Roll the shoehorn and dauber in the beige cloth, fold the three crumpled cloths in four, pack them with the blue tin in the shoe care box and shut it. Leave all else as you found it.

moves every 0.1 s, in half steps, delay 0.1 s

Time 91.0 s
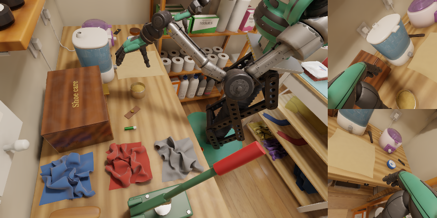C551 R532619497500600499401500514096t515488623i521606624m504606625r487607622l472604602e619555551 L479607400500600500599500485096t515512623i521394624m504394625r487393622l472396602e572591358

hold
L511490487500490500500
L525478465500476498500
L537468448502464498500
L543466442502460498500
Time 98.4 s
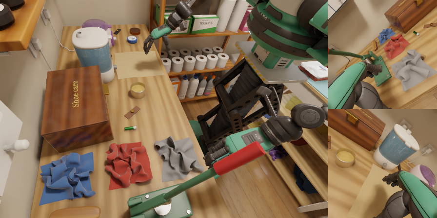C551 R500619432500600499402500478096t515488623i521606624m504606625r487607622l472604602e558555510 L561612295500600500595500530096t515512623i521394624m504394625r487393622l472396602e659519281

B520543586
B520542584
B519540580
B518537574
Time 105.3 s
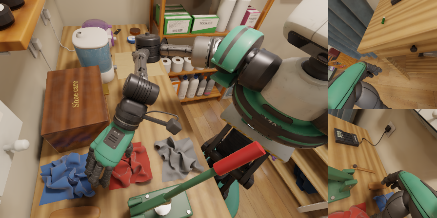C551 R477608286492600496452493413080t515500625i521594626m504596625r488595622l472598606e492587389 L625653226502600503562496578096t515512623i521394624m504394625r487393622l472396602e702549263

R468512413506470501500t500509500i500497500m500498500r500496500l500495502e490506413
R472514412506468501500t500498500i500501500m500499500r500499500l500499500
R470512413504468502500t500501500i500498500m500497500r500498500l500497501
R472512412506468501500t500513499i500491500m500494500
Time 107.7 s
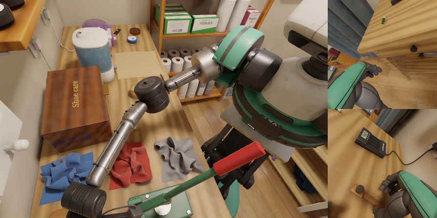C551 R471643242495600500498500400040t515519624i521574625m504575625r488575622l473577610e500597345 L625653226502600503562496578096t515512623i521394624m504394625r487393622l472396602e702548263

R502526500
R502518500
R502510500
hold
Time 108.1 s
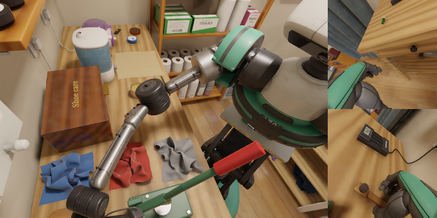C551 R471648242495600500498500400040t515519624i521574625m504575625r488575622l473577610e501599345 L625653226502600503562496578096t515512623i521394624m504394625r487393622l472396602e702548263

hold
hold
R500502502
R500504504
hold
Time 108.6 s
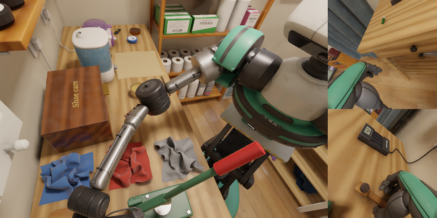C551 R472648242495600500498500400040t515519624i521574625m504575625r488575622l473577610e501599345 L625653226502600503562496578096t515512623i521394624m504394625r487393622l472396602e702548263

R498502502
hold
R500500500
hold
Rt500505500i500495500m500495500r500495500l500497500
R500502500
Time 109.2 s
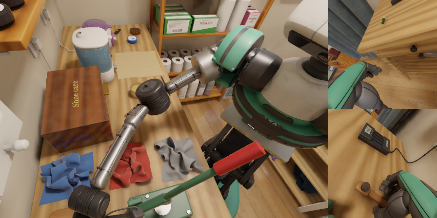C551 R471649243495600500498500400039t515520624i521574625m504574625r488574622l473577610e501599345 L625653226502600503562496578096t515512623i521394624m504394625r487393622l472396602e702548263

Ri500495500m500495500r500495500l500497500
Rt500504500i500495500m500495500r500495500l500496500
Ri500495500m500495500r500495500
Rt500503500i500494500m500495500r500495500l500496500
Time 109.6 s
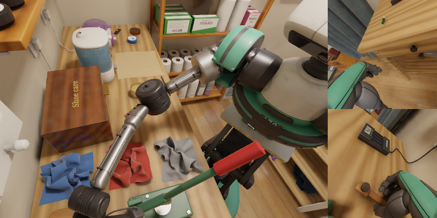C551 R472648242495600500498500400027t515526624i521568626m504567625r488567622l472572610e501599345 L625653226502600503562496578096t515512623i521394624m504394625r487393622l472396602e702548263

Rt500504500i500494500m500495500r500495500l500495500
Ri500494500m500495500r500495500l500495500
Rt500504500i500493500m500495500r500495500l500495500
Rt500504500i500493499m500495500r500495500l500494500
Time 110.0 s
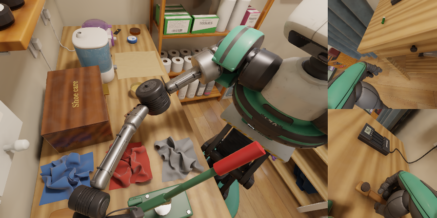C551 R472648242495600500498500400017t515529624i521563626m504560625r488561622l472566610e501599345 L625653226502600503562496578096t515512623i521394624m504394625r487393622l472396602e702549263

Rt500504500i500492499m500495500r500495500l500494500
Rt499499500i500493500m500499500r500494500l500494500
Rt500505499i500497499m500499499l500493500 L500490498
Rt501513496i500495497m500498498r500498499 L498488496
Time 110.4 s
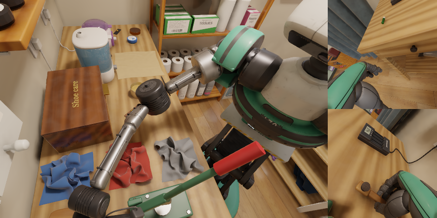C551 R472648242495600500498500400014t515529625i521557626m504558626r488555622l472559610e501599345 L625652226502600503563496578096t515512623i521394624m504394625r487393622l472396602e702548263

Rt502520493i500493496m500496498r500498499
Rt501519494
Ri499491497m500495498l500499500
Ri499490497
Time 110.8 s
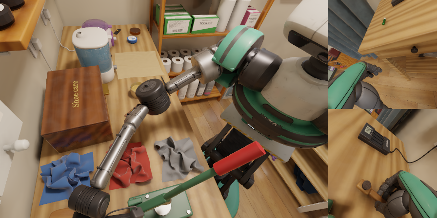C551 R471649243495600500498500400011t516532624i521558625m504558625r487556622l472555610e501599345 L625651225502600503563496578096t515512623i521394624m504394625r487393622l472396602e702547263

R500502500
R500500500
R500492500
R500482500
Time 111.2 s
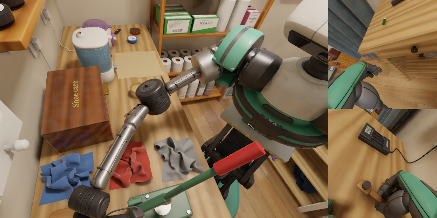C551 R472648243495600500498500400011t516532624i521558626m504557625r487555622l472555610e501599345 L625651225502600503562496578096t515512623i521394624m504394625r487393622l472396602e702547263

R500476500
R500476500
R500476500
R498470500
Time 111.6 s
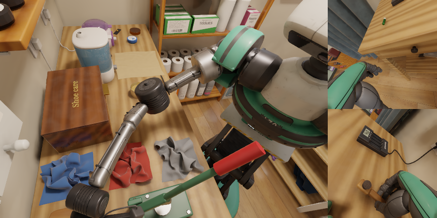C551 R472644243495600500498500400011t516532624i521558626m504557625r487555622l472555610e500598345 L625651225502600503562496578096t515512623i521394624m504394625r487393622l472396602e702547263

R496458504
R495446507
R495440509
R493440511
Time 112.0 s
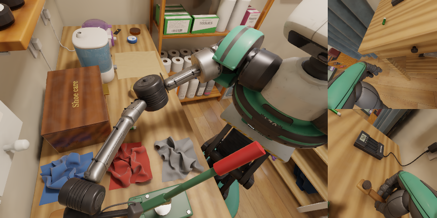C551 R471634244495600500498500400011t516532624i521558626m504557625r487555622l472555610e499595346 L625651225502600503562496578096t515512623i521394624m504394625r487393622l472396602e702547263

R493442511
R494444517
R498450538500502502500t499516494r501497499e480482538
R500456558500504502500
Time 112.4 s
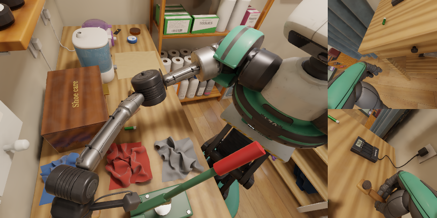C551 R470623248494600500498500400011t516532624i521558626m504557625r487555622l472555610e496591350 L625651225502600503562496578096t515512623i521394624m504394625r487393622l472396602e702547263

R499458570500504502500
R499458570500504502500
R499458570500504504500
R502464558502504502500
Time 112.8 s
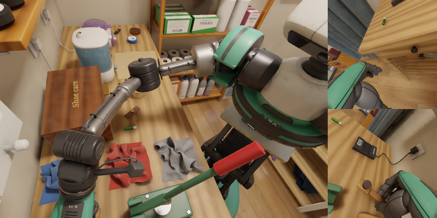C551 R469615262491600500495500400011t516532624i521558626m504557625r488555622l472555610e492589364 L625651225502600503562496578096t515512623i521394624m504394625r487393622l472396602e702547263

R501480534
hold
R498500500500500500500
hold
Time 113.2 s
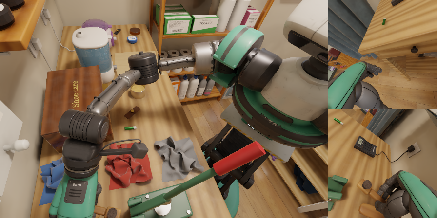C551 R469612266491600501494500400011t516532624i521558626m504557625r488555622l472555610e491589368 L625651225502600503562496578096t515512623i521394624m504394625r487393622l472396602e702547263

hold
R500490500e504498498 L500490500e500490502
R502474500e509494493 L500476500e502478502
R502454500e515484489 L502458500e504462504
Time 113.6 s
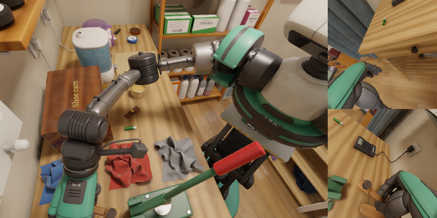C551 R469610266491600501494500400011t516532624i521558626m504557625r488555622l472555610e492588367 L625649225502600503562496578096t515512623i521394624m504394625r487393622l472396602e702546263

R502442502e517476486 L502446500e506452503
R502446502e517470488 L502448502e506454501
R502454500e515468491 L500452500e506458499
R500462500e515468493 L498458500e506464497
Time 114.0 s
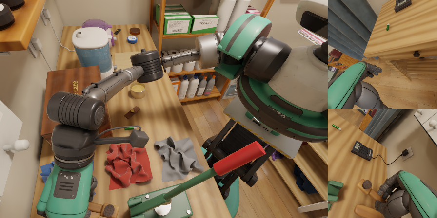C551 R470599266491600500494500400011t516532624i521558626m504557625r488555622l472555610e495582364 L625639225502600503562496578096t515512623i521394624m504394625r487393622l472396602e703536264

R498460498t498516495e515468493 L500458500e504462498
R500460500e515468493 L500458500e504462498
R500462500e515470491 L500460500e504462496
R500474500e517474492 L500470500e503470490
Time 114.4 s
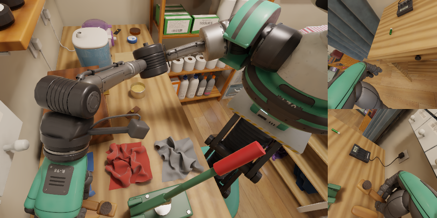C551 R469591266491600500494500400011t515532624i521558626m504557625r488555622l472555610e498576362 L625630225502600503562496578096t515512623i521394624m504394625r487393622l472396602e703529263

Re513488493 Le501482490
L500498500
hold
hold
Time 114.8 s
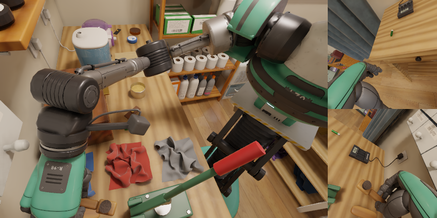C551 R469590266491600501494500400011t515532624i521558626m504557625r488555622l472555610e500574362 L625629225502600503562496578096t515512623i521394624m504394625r487393622l472396602e703527262

hold
hold
R519512530498512500500 L466484505498516504500
R536530559496524500500 L433470508497530506500
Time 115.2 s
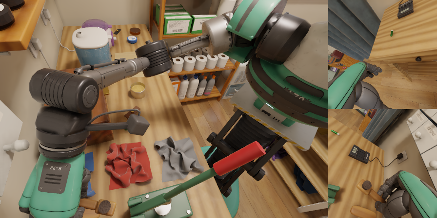C551 R470591267491600500491500400011t515532624i521558626m504557625r488555622l472555610e500575364 L623628225502600503565497576096t515512623i521394624m504394625r487393622l472396602e703527262

R546542578496530500500 L413462512495538507500
R546540578494532499500 L413462512495538507500
R548540578496532498500 L413464510495538509500
R549540576496532498500 L412464508495538509500
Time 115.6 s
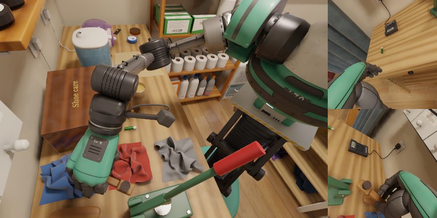C551 R479599283491600499470496405011t515532624i521558626m504557625r488555622l472555610e501583384 L605621227497600499583503556096t515512623i521394624m504394625r487393622l472396602e700532255

R549540574496530500500 L414464508495538509500
R547540576496530500500 L420464508495536509500
R545540576496530500500 L448476507497524506500
R545538576496532498500 L478490504
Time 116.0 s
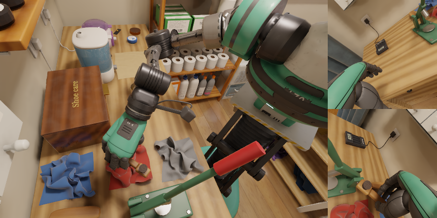C551 R489607298490599497450493413011t515532624i521558626m504557625r488555622l472555610e506582403 L590615229492600498593508536096t515512623i521394624m504394625r487393622l472396602e697542249

R547538576496532498500
R545536572498530498500t499516495r500496498
R531524547498518500500
R512510517500508500500
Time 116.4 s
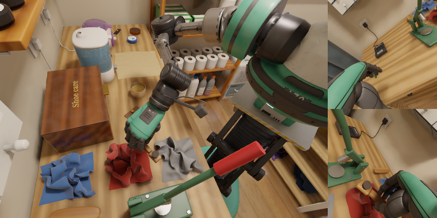C551 R497614311490599496435491425011t515531624i521558626m504557625r487555622l472555610e509575417 L590614229491600498593509535096t515512623i521394624m504394625r487393622l472396602e697542249

hold
hold
R498498500
R500498502e506514499
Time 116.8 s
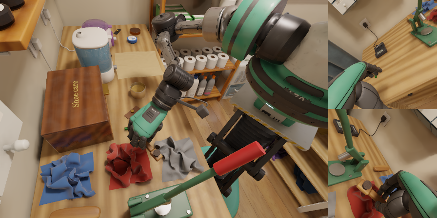C551 R497614311490599497434491425011t515531624i521558626m504557625r487554621l472555610e509576416 L589615229491600498593509535096t515512623i521394624m504394625r487393622l472396602e697542249

Re518540496
Re531566491
Re539578486
Re546582479
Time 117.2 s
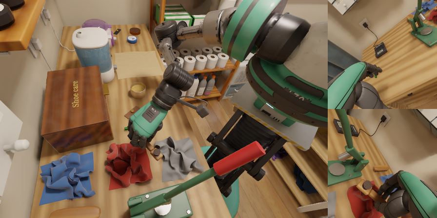C551 R497614311490599497435491425011t515532624i521558626m504557625r487554621l472555610e515587415 L590614229491600498593509535096t515512623i521394624m504394625r487393622l472396602e697542249

Re552582473
Rr500499500e555578467
R502500500e559576462
Re562572456
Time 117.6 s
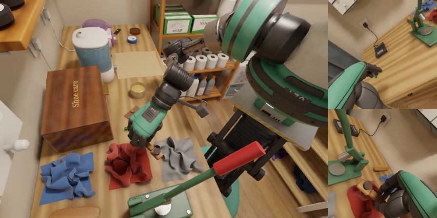C551 R497614311490599497434491425011t515532624i521558626m504558625r487553621l472555610e525602409 L590614229491600498593509535096t515512623i521394624m504394625r487393622l472396602e697542249

R502500498e565566450
Re567560445
Re565552444
Re546534459
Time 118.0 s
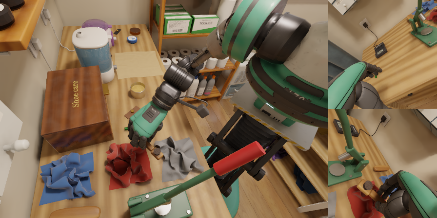C551 R497614311490599497434491425011t515532624i521558626m504558625r487553621l472555610e539615399 L590615229491600498593509535096t515512623i521394624m504394625r487393622l472396602e697542249

L500498500
hold
hold
hold
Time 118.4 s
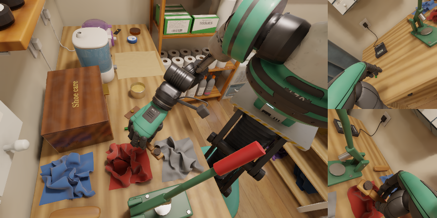C551 R497614311490599497434491425011t515532624i521558626m504558625r487553621l472555610e541617396 L590614229491600498593509535096t515512623i521394624m504394625r487393622l472396602e697542249

Le504508502
hold
Le502520502
Rt501516495i499490496 L500500500
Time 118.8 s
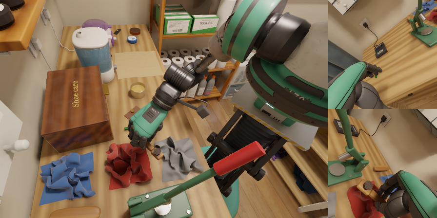C551 R497614311490599497434491425011t515532624i521558626m504558625r487553621l472555610e541616397 L590614229492600498593509535096t515512623i521394624m504394625r487393622l472396602e697544249

Le504518502
L502500500
Le504514502
hold
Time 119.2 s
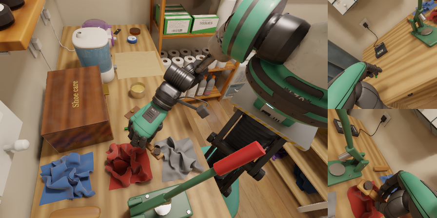C551 R497614311490599497434491425011t515532624i520558625m504558625r487553621l472555610e541617396 L590615229492600498593509535096t515512623i521394624m504394625r487393622l472396602e698547250

Re498500498 Le502516502
R500498500
hold
Re500498500 Le502512502
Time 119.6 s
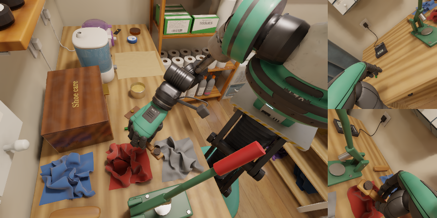C551 R497614311490599497434491425011t515532624i520558625m504558625r487553621l472555610e541617396 L590614229492600497593509535096t515512623i521394624m504394625r487393622l472396602e698549250

hold
hold
Re500498500 Le502512502
Rm501494497
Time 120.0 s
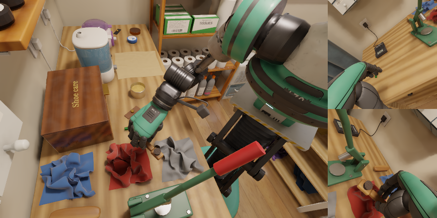C551 R497614311490599497434491425011t515532624i520558625m504558625r487553621l472555610e541617396 L590615229492600498593508535096t515512623i521394624m504394625r487393622l472396602e699551250

Re500498500 Le502514502
hold
Re500498500 L498498500e502514502
Le502514504
